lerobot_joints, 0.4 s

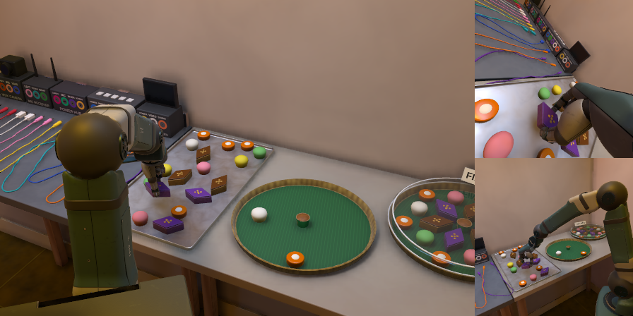R joints 15 6 119 19 -4, 545 -114 66, -1 -4 -100, 98 -21 0, 19, tips 15 23 124, 16 70 126, 7 43 69. Torso joints 477. Base. Camera -579 -85 849, 82 -17 -54, -22 -97 -3
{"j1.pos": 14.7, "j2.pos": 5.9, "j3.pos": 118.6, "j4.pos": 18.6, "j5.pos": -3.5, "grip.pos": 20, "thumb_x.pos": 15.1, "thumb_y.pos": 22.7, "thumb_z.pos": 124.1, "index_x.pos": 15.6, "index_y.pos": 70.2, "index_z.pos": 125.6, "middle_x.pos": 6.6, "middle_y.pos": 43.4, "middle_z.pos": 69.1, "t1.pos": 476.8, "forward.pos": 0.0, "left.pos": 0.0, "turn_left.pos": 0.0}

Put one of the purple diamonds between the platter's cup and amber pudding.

{"j1.pos": 25.6, "j2.pos": 0.4, "j3.pos": 123.0, "j4.pos": 19.6, "j5.pos": -3.8, "grip.pos": 4, "thumb_x.pos": 15.6, "thumb_y.pos": 27.1, "thumb_z.pos": 123.4, "index_x.pos": 16.0, "index_y.pos": 66.4, "index_z.pos": 124.9, "middle_x.pos": 6.6, "middle_y.pos": 43.4, "middle_z.pos": 69.0, "t1.pos": 476.8, "forward.pos": 0.0, "left.pos": 0.0, "turn_left.pos": 0.0}
